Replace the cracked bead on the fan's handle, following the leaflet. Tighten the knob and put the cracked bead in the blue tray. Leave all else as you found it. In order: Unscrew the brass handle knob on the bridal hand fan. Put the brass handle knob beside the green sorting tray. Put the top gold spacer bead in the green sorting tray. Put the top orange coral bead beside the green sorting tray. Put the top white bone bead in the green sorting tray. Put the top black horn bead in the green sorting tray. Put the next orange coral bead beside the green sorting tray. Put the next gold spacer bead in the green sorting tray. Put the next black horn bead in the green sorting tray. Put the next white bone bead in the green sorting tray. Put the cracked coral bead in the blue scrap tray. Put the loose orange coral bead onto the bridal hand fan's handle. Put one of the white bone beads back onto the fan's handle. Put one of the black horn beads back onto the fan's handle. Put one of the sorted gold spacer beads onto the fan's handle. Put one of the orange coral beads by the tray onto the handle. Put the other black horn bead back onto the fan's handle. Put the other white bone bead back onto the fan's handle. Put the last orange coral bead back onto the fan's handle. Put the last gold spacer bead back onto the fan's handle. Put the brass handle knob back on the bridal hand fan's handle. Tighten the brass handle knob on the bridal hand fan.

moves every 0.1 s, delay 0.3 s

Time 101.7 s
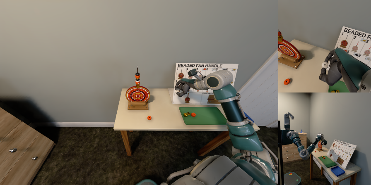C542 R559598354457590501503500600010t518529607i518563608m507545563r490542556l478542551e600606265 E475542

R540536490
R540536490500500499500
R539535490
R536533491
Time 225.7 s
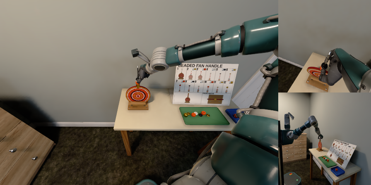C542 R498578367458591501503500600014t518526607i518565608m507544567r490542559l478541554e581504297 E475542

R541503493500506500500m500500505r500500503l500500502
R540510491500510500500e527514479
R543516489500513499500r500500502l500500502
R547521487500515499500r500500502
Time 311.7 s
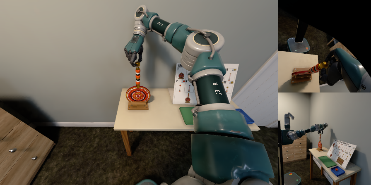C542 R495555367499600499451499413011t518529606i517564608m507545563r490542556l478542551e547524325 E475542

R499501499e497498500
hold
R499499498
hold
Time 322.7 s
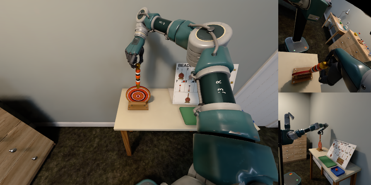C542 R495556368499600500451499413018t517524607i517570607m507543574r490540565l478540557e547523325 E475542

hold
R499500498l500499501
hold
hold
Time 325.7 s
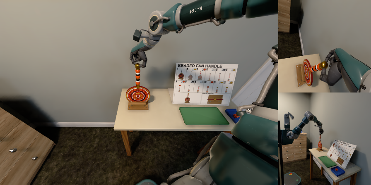C542 R498556369500600499430500571011t517529606i518564608m507545563r490542556l478542551e566489291 E475542

R499501499500495500500t501503499i500497499
R497501499500478500500t500499500i500501500r500499500
R497501499499459500500r500499500
R498501500499449501500t499498500i500502500
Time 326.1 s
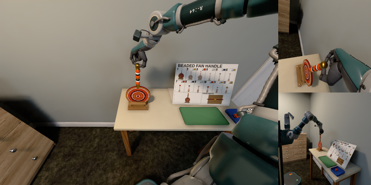C542 R498556369499600500428499570011t517529606i518564608m507545562r490542556l478542551e567490292 E475542

R498500500499446501500t499498500i500502500
R497499498499446501500t499496500i500504500
R497498497499446501500
R498498497499446502500t500498500i499502500m500499504r500500503l500499501e461523532
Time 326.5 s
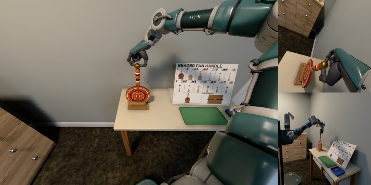C542 R497557368500600500401501515015t517527606i518567608m507545562r490541556l478542551e572506305 E475542

R498499498499448502500m500498507r500499504l501497503
R499500498499459501500m500499508l501498505
R498499497499471500500m500500507r500499506l500499503
R499498497499478500500m500500505l500500502e476510511
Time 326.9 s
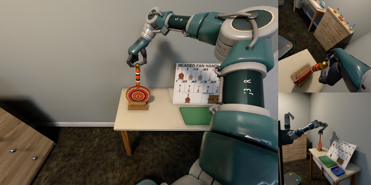C542 R496556368500600500417500444018t516524606i517570608m507544566r490541559l478540553e559514318 E475542

R499499498499479500500r500500504l500500502e479518513
R499500499500480500500r500500502e484528516
R500500499500487499500l501500502
Rr500500501e495512505
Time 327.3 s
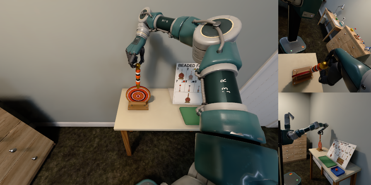C542 R496556368499600500443499418018t517524606i517570608m507543573r490540564l478539557e549518323 E475542

Rm500500501l501500502
R499500498500500500500
Rl500500501
R499500498t500502500i500498500
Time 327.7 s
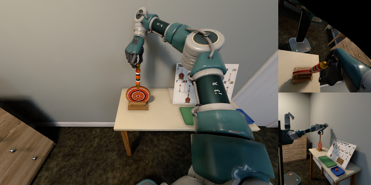C542 R496556368500600500452500412018t517524606i517570608m507543574r490540566l479539559e547524325 E475542

Rt501505500i501495500
R500499498500501500500
Ri501495500
Rt500502500i499501500
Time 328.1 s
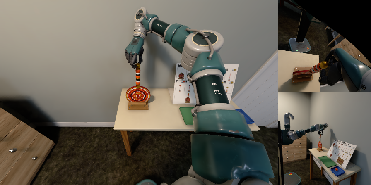C542 R496556367500600499453499412015t517525606i517568608m507543574r490540566l479539560e547524325 E475542

hold
Rt500500499i500496498m500500499
Rt500503498i501491497m500500497r500500497l500501498
R499500498500503500500t501506497i502488495l501500497
R500500499501519500500m500500497r500500497l501500497e518493494
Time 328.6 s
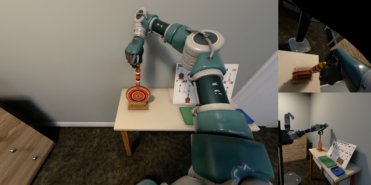C542 R496556368500600499452499412012t517529606i517568608m507543574r490540566l479539560e547524325 E475542

R501500500501538499500t501508497i502490496m500500497r500500497l501501498
R502500499501550499500m500500497r500500497l501500498
R502500499501553500500m500500497r500500497l500500498e554493478
R502500499501554500500m500500497r500500497l500500498
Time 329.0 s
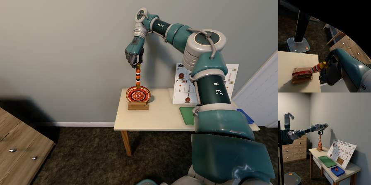C542 R496556368500600500438500421010t518529606i518564607m507543571r490540563l479539557e554521323 E475542

R502500499501554500500e544492474
R502500498501554500500m500500497r500501497l500501498
R501500498501552500500
R501500498501541500500e514483478
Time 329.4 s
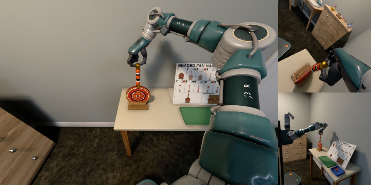C542 R496556368500600499401500483010t517529606i518565608m507543567r490540559l479540554e573517313 E475542

R500500498501528500500m500501498r500501499l500501499
R498501498500520500500e496477484
R498501497500518499500e479455475
R498501497500518499500m500501499r499501499l500501499e465443468
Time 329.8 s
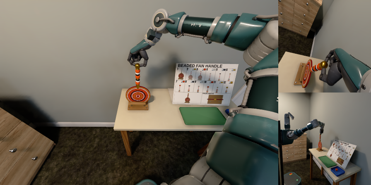C542 R497556368499600499411500545010t517529606i518565608m507543565r490541557l479541552e580511304 E475542

R500501498500517499500e461449469
R500501498500511499500
hold
R500501499500501500500
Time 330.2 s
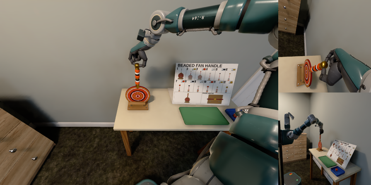C542 R497556368499600499425500566011t517529606i518564608m507545563r490542556l478542551e568492293 E475542

hold
hold
Rt501506498i501493498r500501500
R498501498500495500500t500502499i500498499r500501500
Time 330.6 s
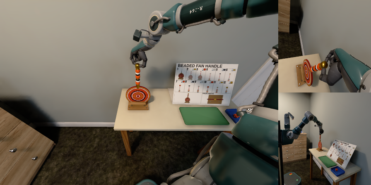C542 R498556368499600500430500571011t517529606i518564608m507545562r490542556l478542551e566489291 E475542

R497501498500478500500t500499500i500501500r500499500
R497501499499459500500t500498500r500499500
R498500500499449501500t500497500i500502500
R498500499499446501500t499497500i500502500
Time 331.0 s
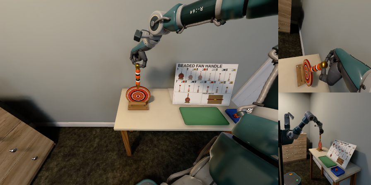C542 R497556368500600500422500563012t517529606i518565608m507545562r490542556l478542551e570493294 E475542

R498499497499446501500t499496500i500504500
R498499497499446501500t500498500
R498498497499447502500i499502500m500499505r500499502l500498503e462522532
R498499497499449502500m500498507r500499506l501497505
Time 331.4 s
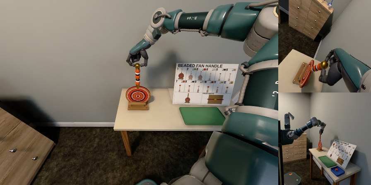C542 R497557368501600500400501496017t517525606i518568608m507545562r490542556l478542551e570509309 E475542

R498500497499458501500m500499508r500499505l500499503
R498499497499469500500m500500506l501498503
R499499497499475500500m500500505r500500502l501499503e472511512
R499499498499476500500r500500502e477521514
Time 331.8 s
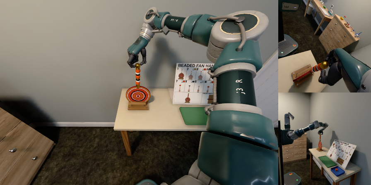C542 R496556367499600500425500433018t517524606i517570608m507543569r490540561l478540555e556515319 E475542

R499500499500482499500r500500502e484525515
R500500499500491499500r500500502l500500502
Rr500500502
Rr500500502
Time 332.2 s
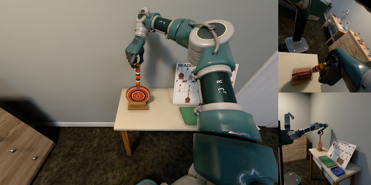C542 R496556367499600500451499413018t517524606i517570608m507543574r490540563l479539558e547521324 E475542

R499499498
Rt501505500i501495500r500500501
R499500498500501500500
Rt500504500i500495500
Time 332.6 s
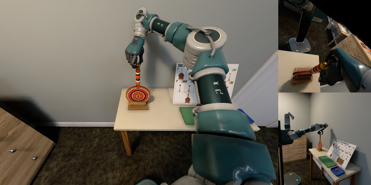C542 R496556367500600500453500412018t517524606i517570608m507543574r490540565l479539559e547522324 E475542

Rt500501500i500499500
Rt499501499i500497498m500500499r500500499
Rt500504498i501493497m500500497r500500497l501501498
Rt501507497i502491496
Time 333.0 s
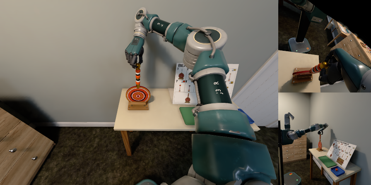C542 R496556367500600499452499412012t517527606i517566608m507543574r490540565l479539559e547522324 E475542

Rm500500497r500500497l501501497
R500499499501511500500t501509497i502490496m500500497r500500497
R501499499501531499500m500500497l500500498e529490490
R502500499501547499500m500500497r500500497l500500498
R502500500501553500500m500500497l500500498
R501500500501553500500
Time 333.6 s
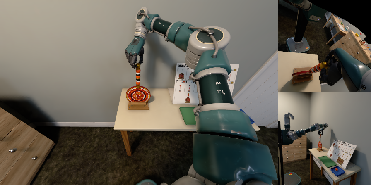C542 R496556367500600500437500422011t517528606i518564608m507543569r490540561l479540556e553521322 E475542

R501500499501553500500m500500497r500501497l500501498e544491474
R501500499501554500500
R502500499501554500500
R502500499501548499500m500501498r500501499l500501498
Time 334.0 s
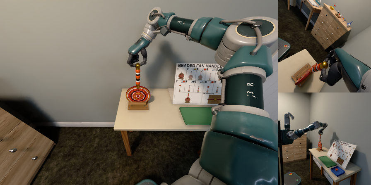C542 R496556368501600499401500485010t516529607i518564608m507543566r490540559l479540553e571515313 E475542

R501500499501537499500e505478478
R500501499501529499500e492470478
R499501498501526499500t502509496m500501500r499501499e469449468
R500501498501521499500e459446466
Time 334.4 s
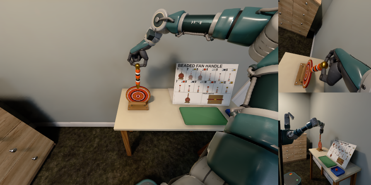C542 R497556368500600499412500548011t517529607i518564608m507544563r490542557l478542551e578507302 E475542

R501500499500512499500
R501500499500504500500
hold
hold
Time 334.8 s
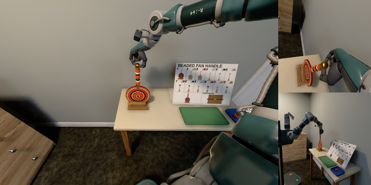C542 R497556368500600500429500571011t516529607i518564608m507545563r490542556l478542551e567489292 E475542

Rt501505498i500495498
R500500499500496499500t500501500i500499500
R499501499500478500500t500499500i500501500
R498500499500460501500t499498500i500502500
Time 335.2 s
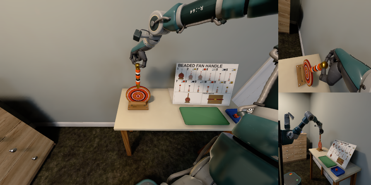C542 R497556368499600500429500571011t517529607i518564608m507545563r490542556l478542551e567489291 E475542

R499500500499449501500t499497500i500502500
R498500499499447501500t499497500i500502500
R497499497499447501500t500497500i500502500
R498498497499447501500i500503500m500500501r500500501l500500501
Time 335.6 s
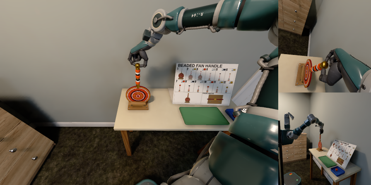C542 R497556368500600500405500532015t516527607i518567608m507545563r490542556l478542551e573502302 E475542

R498498497499447501500i499502500m500499505r500500503l500499504
R497500498499449501500m500500506r500499504l501497504e455519529
R498500498499458501500m500500506r500498507l500499504
R498500498499469500500m500500505l500500502
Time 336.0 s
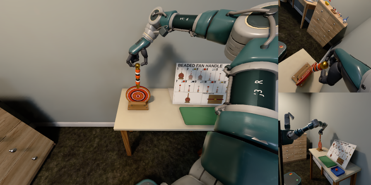C542 R496556368500600500408500460019t516524607i517570608m507545565r490542557l478541552e563512315 E475542

R499498497500475500500m500499505r500501503l501500502
R498499497500476500500r500500502l501500502e478519514
R499499498500482499500r500500502e486525514
R500501500500491499500l500500502
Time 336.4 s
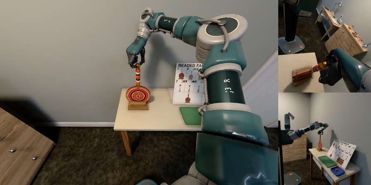C542 R496556367499600500439499421019t516523607i517570608m507544572r490541564l478540556e550516321 E475542

hold
R500499497500500500500
Rl500500501
hold
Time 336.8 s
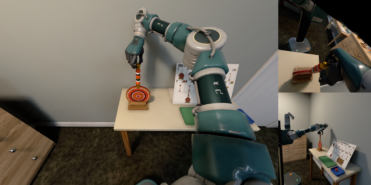C542 R496557367500600500453500412019t516523607i517570608m507544574r490541566l478540558e547522324 E475542

R499499499t501505500i501495500l501499501
R499499499500501500500
Ri501495500
Ri500500499
